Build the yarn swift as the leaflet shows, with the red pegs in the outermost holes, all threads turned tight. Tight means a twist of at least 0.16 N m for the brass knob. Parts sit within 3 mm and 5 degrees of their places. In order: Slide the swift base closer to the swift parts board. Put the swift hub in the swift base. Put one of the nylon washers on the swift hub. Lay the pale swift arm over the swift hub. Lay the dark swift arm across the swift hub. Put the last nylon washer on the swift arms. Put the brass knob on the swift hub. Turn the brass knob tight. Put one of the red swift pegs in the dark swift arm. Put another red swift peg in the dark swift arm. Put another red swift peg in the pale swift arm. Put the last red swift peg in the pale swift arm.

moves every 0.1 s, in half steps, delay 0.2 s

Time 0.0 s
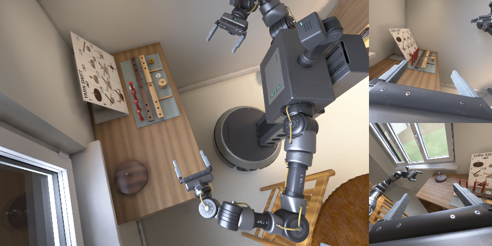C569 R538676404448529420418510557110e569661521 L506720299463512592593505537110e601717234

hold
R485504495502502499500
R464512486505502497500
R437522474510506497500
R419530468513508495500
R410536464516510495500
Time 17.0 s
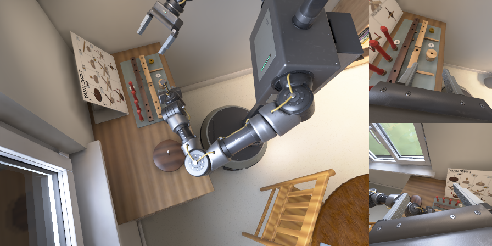C569 R469654387441557444431500573110e514613487 L478749397476567570595500532062e518698287

L478548570
L485542550
L492526523
hold
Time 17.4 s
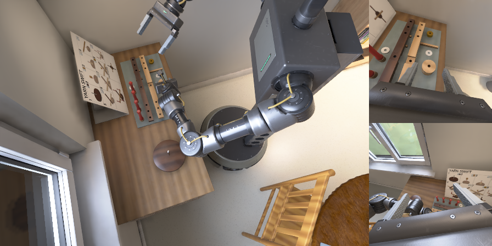C569 R469654387441557444431500573110e514613487 L473758414477567570595500532062e514703306

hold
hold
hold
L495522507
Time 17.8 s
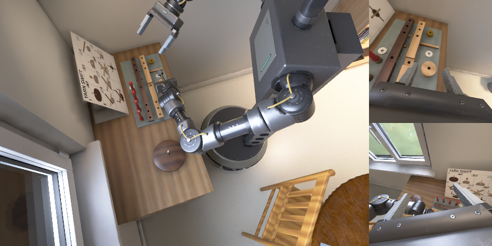C569 R470654386441557444431500572110e514613487 L473760416476567570595500532062e514704310

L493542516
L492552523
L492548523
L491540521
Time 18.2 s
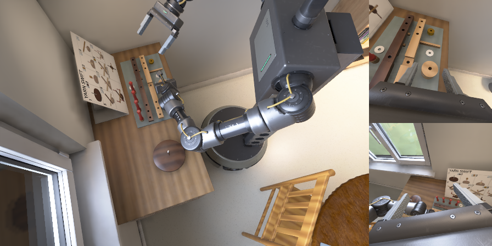C569 R470654387441557444431500572110e514613487 L472766418476567570595500532062e514706312

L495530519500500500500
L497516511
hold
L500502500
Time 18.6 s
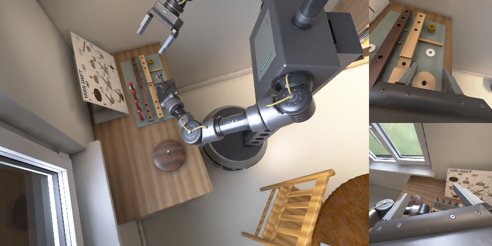C569 R469654387441557444431500572110e514613487 L470773422476567570595500532062e516709319

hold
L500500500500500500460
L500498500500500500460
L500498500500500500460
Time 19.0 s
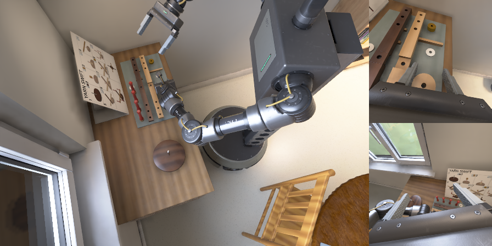C569 R469654387441557444431500572110e514613487 L470774422476567570595500532062e516709320

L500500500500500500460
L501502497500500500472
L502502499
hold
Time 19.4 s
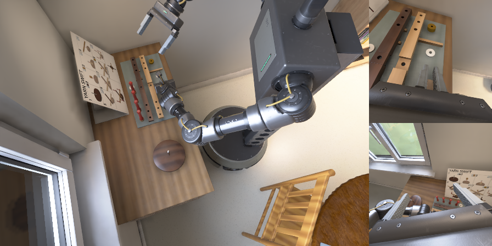C569 R470654387441557444431500572110e514613487 L470773422476567570595500532006e516709320

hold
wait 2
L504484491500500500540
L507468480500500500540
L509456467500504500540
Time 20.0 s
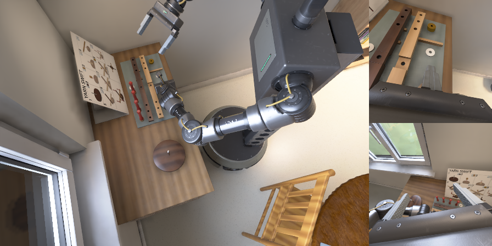C569 R470654387441557444431500572110e514613487 L471773422476567570595500532000e516709320

L514454460499508498540
L517452446497516499540
L520456435497522499534
L518472439500522500500
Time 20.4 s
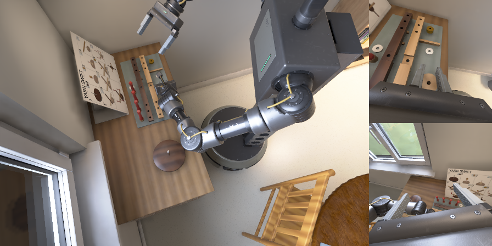C569 R470654386441557444431500572110e514613487 L473765415479568571596500529035e514706312

L513488455500516500500
L509498479499510498500
hold
L500502500
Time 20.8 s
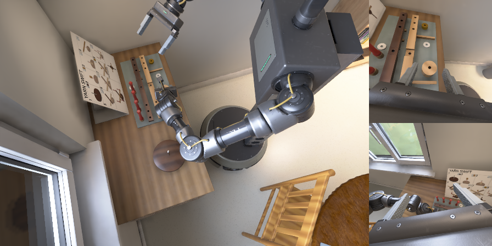C569 R470654386441557444431500572110e514613487 L476760404488568572599500516062e514700301

hold
hold
L500520512
L498542524501500502500
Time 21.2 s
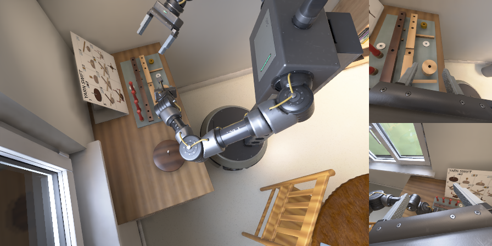C569 R469654387441557444431500572110e514613487 L476760404489569572599500515062e513699301

L499554533
L494550534
L495544528
L498534520
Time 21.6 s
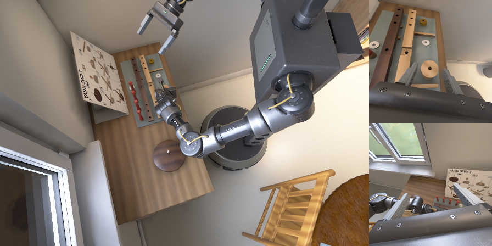C569 R469654387441557444431500572110e514613487 L476768409489568572599500515062e514703306

L499518510
hold
hold
L500498500502500499460
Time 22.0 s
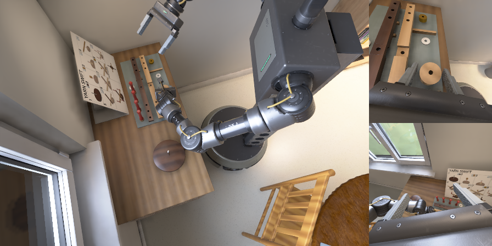C569 R470654387441557444431500572110e514613487 L475774412489568572599500515062e514706312

L500500500502500499460
L500500500500500500460
hold
hold
hold
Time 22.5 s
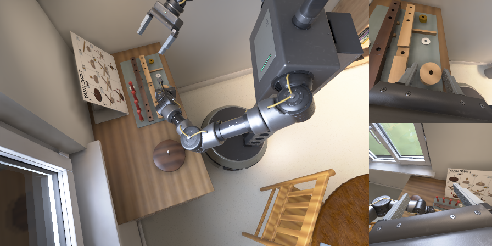C569 R469654387441557444431500572110e514613487 L475774412489568573599500515062e515706312

L500500500500500500460
L500500500500500500460
L500500500500498500490
L500500500500498500490
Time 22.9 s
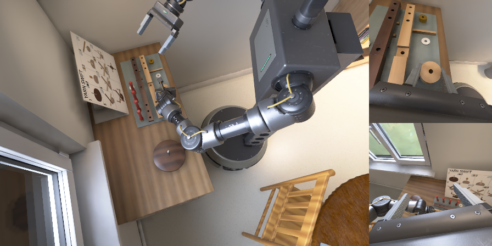C569 R470654387441557444431500572110e514613487 L475774412489568573599500515044e514706312

L500500500500500500490
hold
hold
hold
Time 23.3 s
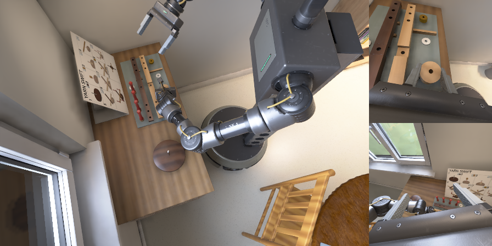C569 R470654387441557444431500572110e514613487 L475774412488568573599500516044e515706312

hold
L502476499
L500448493500498500500
L498424473500496500500
L498418448500494500500
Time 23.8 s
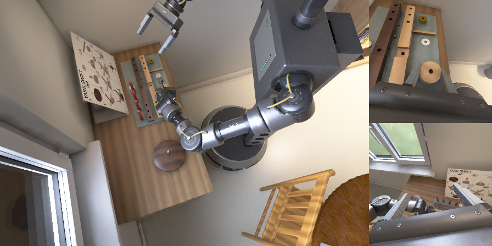C569 R469654387441557444431500572110e514613487 L475771412488568573599500516044e514706311

L499430422500492500500
L500444401500490500500
L501462391502490499500
L499474387502490499500
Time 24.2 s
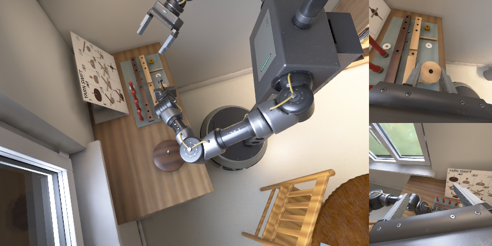C569 R469654387441557444431500572110e514613487 L475756400484568571598501521044e513699299

L498482385502488499500
L500488384500488500500
L501492382500488500500
L500494384500488500500
